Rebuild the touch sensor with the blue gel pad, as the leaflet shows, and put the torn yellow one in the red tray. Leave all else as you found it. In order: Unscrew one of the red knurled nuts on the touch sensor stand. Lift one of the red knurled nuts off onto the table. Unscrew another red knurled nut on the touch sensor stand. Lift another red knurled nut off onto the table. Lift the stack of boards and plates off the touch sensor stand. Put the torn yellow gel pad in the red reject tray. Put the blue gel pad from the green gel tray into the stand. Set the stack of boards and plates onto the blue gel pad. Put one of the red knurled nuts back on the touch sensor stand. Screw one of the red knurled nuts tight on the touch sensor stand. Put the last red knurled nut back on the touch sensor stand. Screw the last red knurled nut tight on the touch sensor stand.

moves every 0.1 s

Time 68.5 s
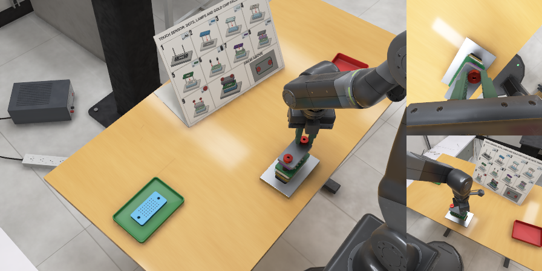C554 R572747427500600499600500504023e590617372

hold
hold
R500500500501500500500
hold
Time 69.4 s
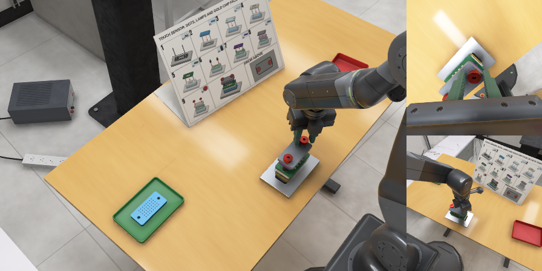C554 R572747427500600500599500514032e590616372

R500499499500504500500
R500499499500525500500
R500500499500547500500
R500500499500556500500
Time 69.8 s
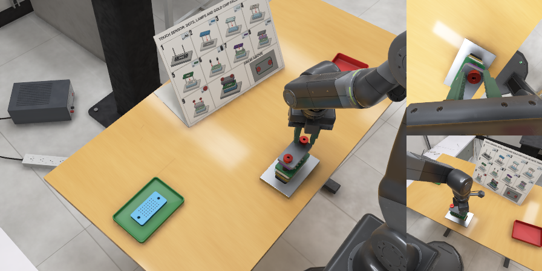C554 R572747427500600500597500477032e590616372

R500499499500558500500
R500499499500558499500
R500500500500558499500
R500500500500558500500
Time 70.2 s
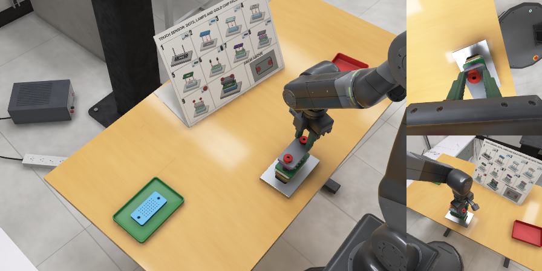C554 R572747427500600500553500415032e590617372

R501500499500558500500
R501499499500558500500
R500499499500558500500
R500500499500558499500
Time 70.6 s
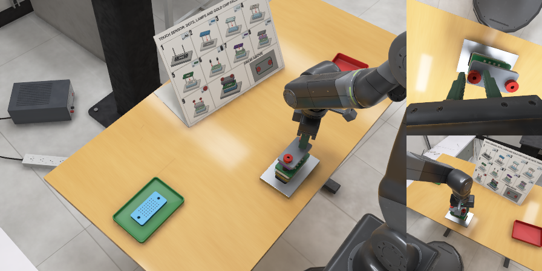C554 R572747427500600500456500410032e590616371

R500500500500558499500
R500500500500558500500
R500499499500558500500
R500499499500558500500
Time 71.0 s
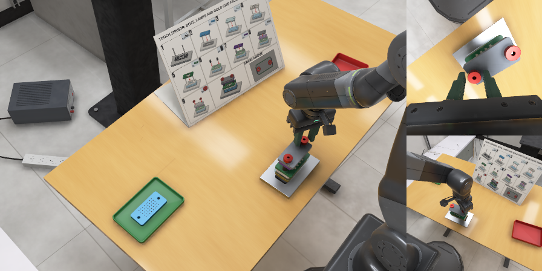C554 R572747427500600499402500478032e590617372

R500500499501558500500
R501500499500558500500
R500499499500558500500
R500499500500558500500
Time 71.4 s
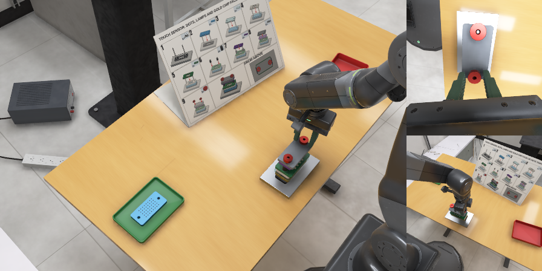C554 R572747427500600500422500563032e590616371

R500500500500558500500
R501500500500558500500
R500500499500558500500
R500499499500558499500
